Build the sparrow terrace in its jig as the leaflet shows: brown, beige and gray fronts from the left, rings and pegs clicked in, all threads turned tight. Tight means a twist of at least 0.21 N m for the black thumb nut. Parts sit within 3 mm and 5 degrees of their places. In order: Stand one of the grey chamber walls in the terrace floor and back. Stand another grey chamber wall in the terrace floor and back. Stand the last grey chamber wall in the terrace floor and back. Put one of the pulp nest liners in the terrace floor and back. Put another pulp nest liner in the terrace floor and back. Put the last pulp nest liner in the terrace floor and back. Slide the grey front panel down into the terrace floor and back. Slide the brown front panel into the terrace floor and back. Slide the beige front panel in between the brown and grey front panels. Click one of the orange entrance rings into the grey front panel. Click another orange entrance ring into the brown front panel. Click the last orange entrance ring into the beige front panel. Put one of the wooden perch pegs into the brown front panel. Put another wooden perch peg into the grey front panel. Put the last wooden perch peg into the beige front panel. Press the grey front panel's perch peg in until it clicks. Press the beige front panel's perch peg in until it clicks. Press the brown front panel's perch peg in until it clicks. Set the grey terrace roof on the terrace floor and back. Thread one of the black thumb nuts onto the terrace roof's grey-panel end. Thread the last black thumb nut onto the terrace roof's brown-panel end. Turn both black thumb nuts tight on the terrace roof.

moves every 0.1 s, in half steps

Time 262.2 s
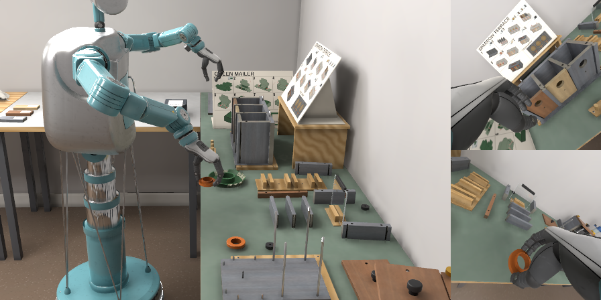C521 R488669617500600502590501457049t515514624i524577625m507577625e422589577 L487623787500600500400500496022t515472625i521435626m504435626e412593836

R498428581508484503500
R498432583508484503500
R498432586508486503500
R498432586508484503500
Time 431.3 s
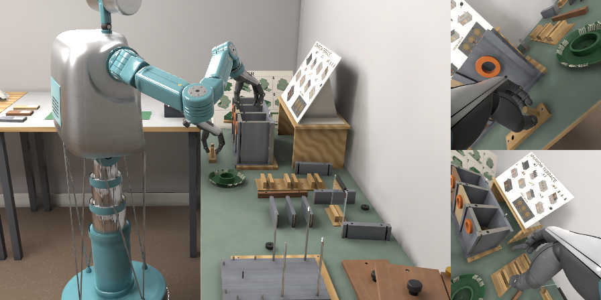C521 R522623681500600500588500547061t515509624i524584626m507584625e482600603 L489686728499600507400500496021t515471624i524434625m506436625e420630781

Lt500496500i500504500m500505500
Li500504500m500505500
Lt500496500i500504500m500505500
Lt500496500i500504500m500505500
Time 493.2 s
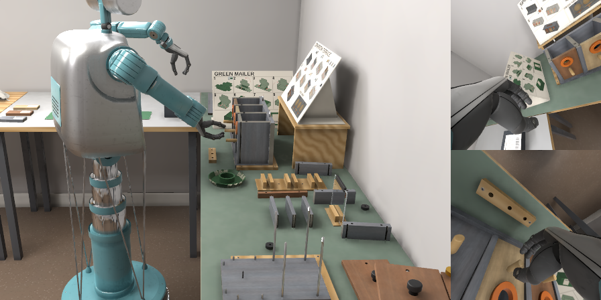C521 R499675759599512508486593534031t515524624i524569625m507570625e470631683 L449623818500600501412500453029t515475624i524432625m506431625e358578829

R449500497
R462500499
R477500500
hold
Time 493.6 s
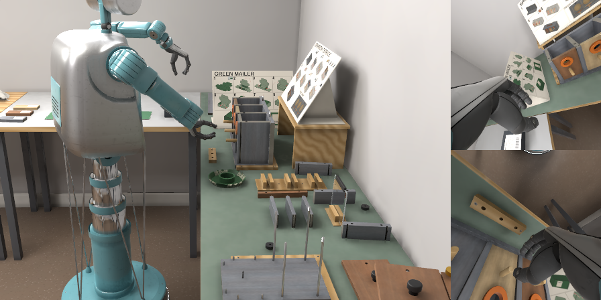C521 R489675759599512508486593534031t515524624i524569625m507570625e467633684 L449623818500600501412500453029t515475624i524432625m506431625e358578829

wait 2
Rt504502501i500504501
Rt528515498i502524500m500514504
Rt547535485i503551490m500539503
Rt547553468i502561477m499569487
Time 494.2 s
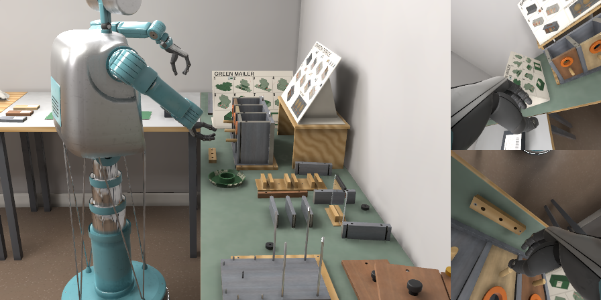C521 R489675759599512508486593534038t542537623i526593625m507585629e467633684 L449623818500600501412500453029t515475624i524432625m506431625e358578829

Rt522561457i501545477m498565476
Rt496549462m498543476
Rt485530477i500509492
Rt494509492i499500500m499504497
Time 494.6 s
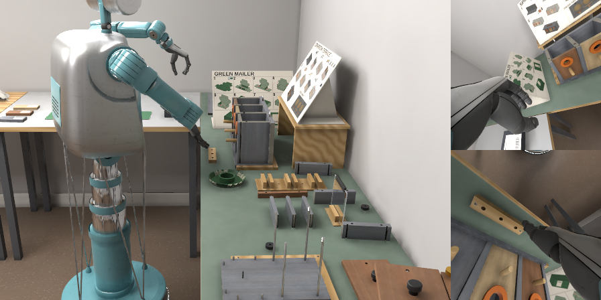C521 R489675759599512508486593534028t562599577i527638602m505646609e467633684 L449623818500600501412500453029t515475624i524432625m506431625e358578829

Rt497495504i493479516m499482511
Rt494479512i490445527m499435514
R500502500t482465513i493420520m501403484
Rt471456503i498429506m502420457
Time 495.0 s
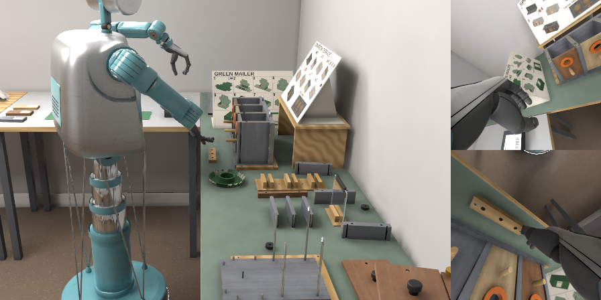C521 R489675759599512508486593534000t552584587i517590628m504582623e467633684 L449623818500600501412500453029t515475624i524432625m506431625e358578829

Rt470462494i500458497m502461455
Rt480475495i500485497
Rm501498493
Rt495498497m501500495
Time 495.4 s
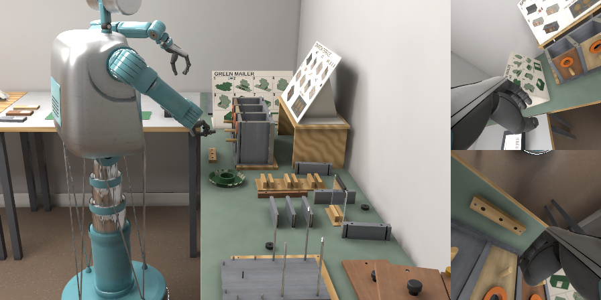C521 R489675759599512508486593534000t524546583i517551625m506543578e467633684 L449623818500600501412500453029t515475624i524432625m506431625e358578829

R500488500t497498497i500497499
R500464500t498499499m500500497
R503454486508498503500t499499499
R510460462524498510500
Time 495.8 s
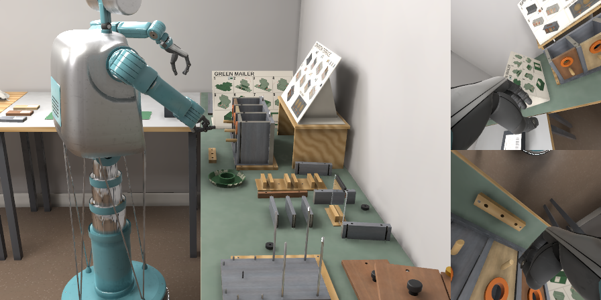C521 R489669758599513509485592536000t521544581i517548625m506543574e470632682 L449623818500600501412500453029t515475624i524432625m506431625e358578829

R514478441537496514500
R516496428545496517500t500500499e543512378
R516508425548496517500
R516510425548496517500
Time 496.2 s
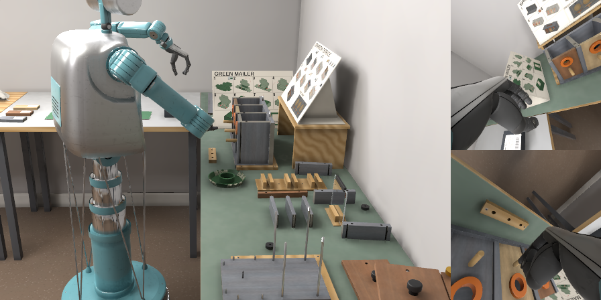C521 R492668744596521517473575561000t521544580i517548625m506543574e478634658 L449623818500600500412500453029t515475624i524432625m506431625e358578829

R516510425548496517500
R516514428547494516500
R511522443535496513500
R506532469518498507500
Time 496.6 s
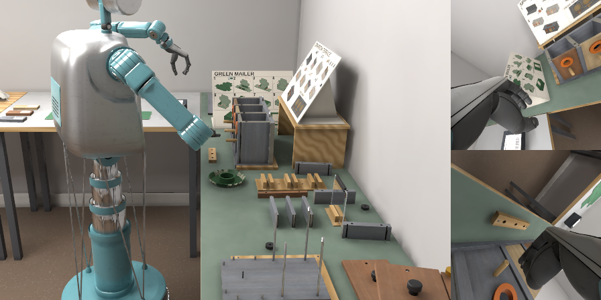C521 R495671730593525527464549580000t521544580i517548625m506543574e477634631 L449623818500600501412500453029t515475624i524432625m506431625e358578829

R501530490507498501500
R501518499 L501500501
hold
hold
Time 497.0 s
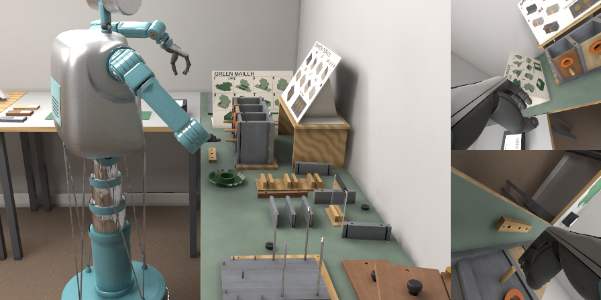C521 R495675729593524529463546581000t521544580i517548625m506543574e475635629 L449623818500600501412500453029t515475624i524432625m506431625e358578829

hold
R508500500
R520500500
R525500500
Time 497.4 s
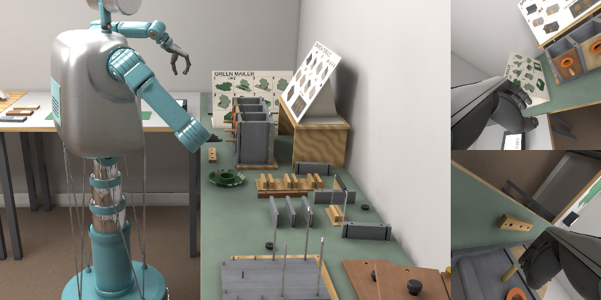C521 R498675729593525529463546581000t521544580i517548625m506543574e476634629 L449623818500600501412500453029t515475624i524432625m506431625e358578829

R523500500
R520498503
R518500501
R514500497
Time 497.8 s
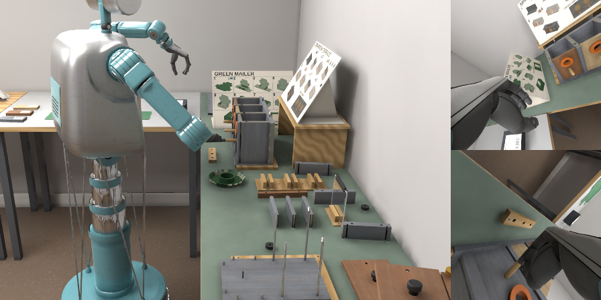C521 R501675729592525529462546581000t521544580i517549625m506543574e477633629 L449623818500600501412500453029t515475624i524432625m506431625e358578829

R516500496
R521498496500502497500
R525498497
Ri501496499
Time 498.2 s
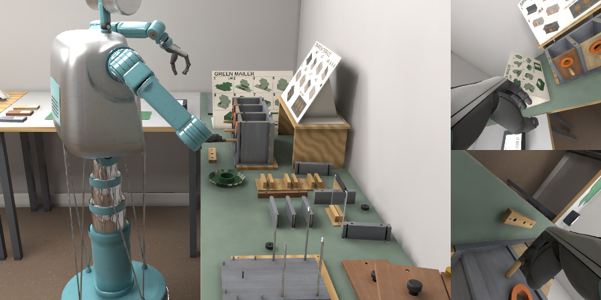C521 R501675729592525530462545581000t521544580i516552626m506543574e477633628 L449623818500600501412500453029t515475624i524432625m506431625e358578829

hold
Ri501494498
Ri501493498
hold
R525498494
R530498493i501491497
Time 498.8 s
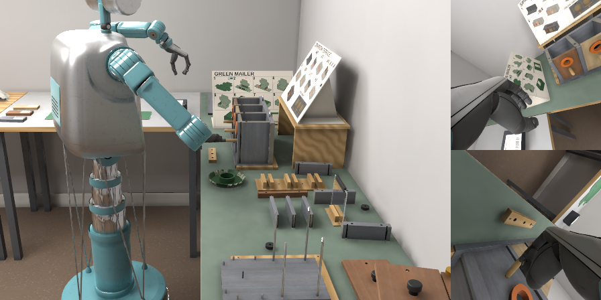C521 R501675729592525530461545580000t521544580i517552626m506543574e477633628 L449623818500600501412500453029t515475624i524432625m506431625e358578829

R537496492i501490497
R541492490i502489496
R542494489
R535500490
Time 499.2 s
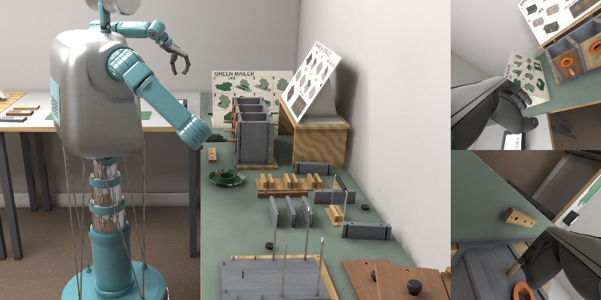C521 R502674728592526531461545580000t521544580i517547624m506543574e477632627 L449623818500600501412501453029t515475624i524432625m506431625e358578829

R535502493i501494498
R535500496
R535498496
hold
hold
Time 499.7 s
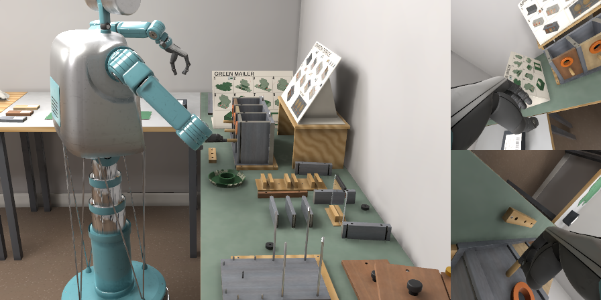C521 R502675729592526531461545580000t521544580i517547624m506543574e477632627 L449623818500600501412501453029t515475624i524432625m506431625e358578829

R537498500
R537498503
hold
hold
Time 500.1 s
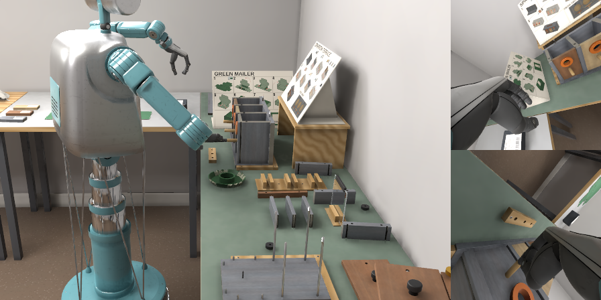C521 R502675729592526530461545580000t521544580i518546624m506543574e477632628 L449623818500600501412501453029t515475624i524432625m506431625e358578829

hold
R520498497
R499500499
R475500511i500497499e494514517
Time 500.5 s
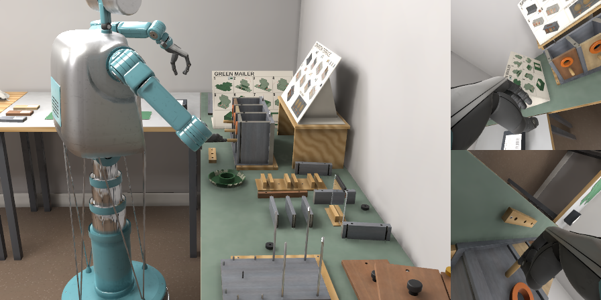C521 R501675729593524528463546581000t521544580i518544623m506543574e477633628 L450623818500600501412500453029t515475624i524432625m506431625e358578829

R455500528
R459500564i500501500
R479502592i500502501
R491500605
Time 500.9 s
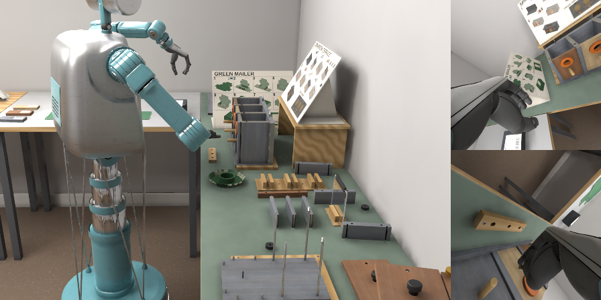C521 R495675744593524528464546581000t521544580i518545624m506543574e475638641 L449623818500600501412500453029t515475624i524432625m506431625e358578829

R493500600
R493498583i499502501
R494500559
R499500533
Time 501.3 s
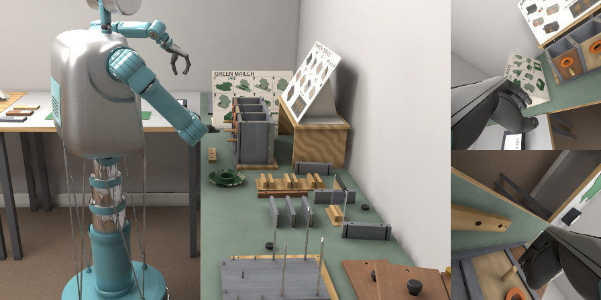C521 R494675759593524528464546581000t521544580i517547624m506543574e473640658 L449623818500600501412500453029t515475624i524432625m506431625e358578829

hold
hold
hold
R510500499
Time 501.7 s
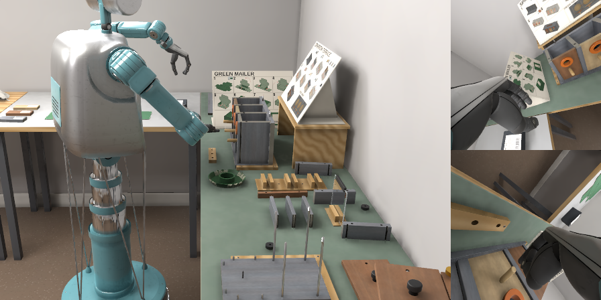C521 R494675760593524528464546581000t521544580i517548624m506543574e473640659 L449623818500600501412500453029t515475624i524432625m506431625e358578829

R518498499
R523498497e514486497
R521498499500500503500
R521498499
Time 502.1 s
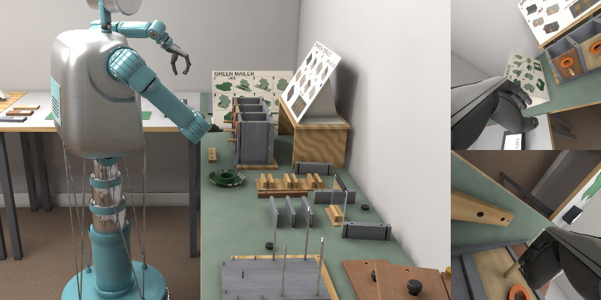C521 R498674760593525528463546581000t521544580i517548624m506543574e475637659 L449623818500600501412500453029t515475624i524432625m506431625e358578829

R518500499500500500500
R514500500
R516500499
R520500497
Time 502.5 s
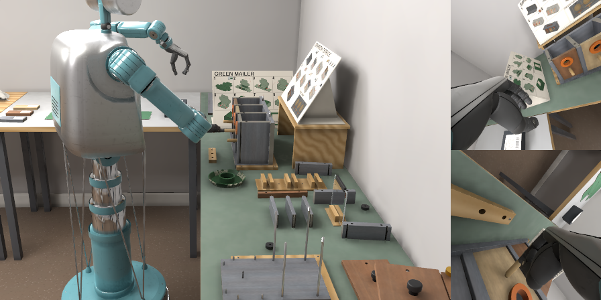C521 R499675760592525529462545581000t521544580i517550625m506543574e476637658 L449623818500600501412500453029t515475624i524432625m506431625e358578829

R523500497
R523500497
hold
hold
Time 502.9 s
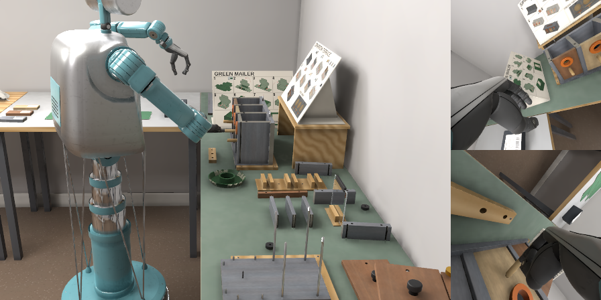C521 R500675760592525530462545581000t521544580i516552626m506543574e476637658 L449623818500600501412500453029t515475624i524432625m506431625e358578829

R525498494
R530496493
R537492492
R540492492i501493498
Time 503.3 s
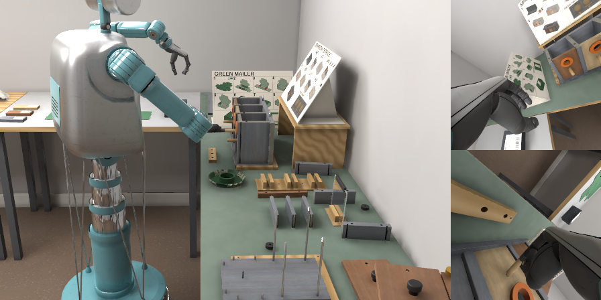C521 R500674759592526531461545580000t521544580i516556627m506543574e477636657 L449623818500600501412501453029t515475624i524432625m506431625e358578829

R538496490
R537502492i502489497
Ri502488496
R535500496i502487496
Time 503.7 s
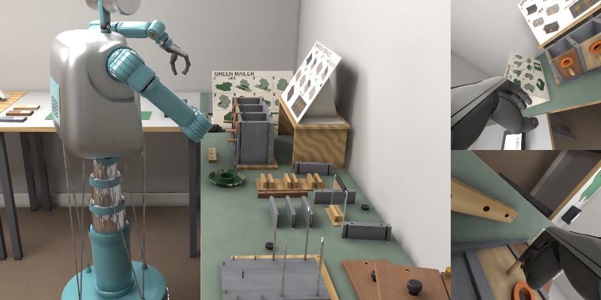C521 R501674759592526531460545580000t521544580i516552626m506543574e477636657 L449623818500600501412501453029t515475624i524432625m506431625e358578829

R534498497i502487496
hold
Ri502488495
hold
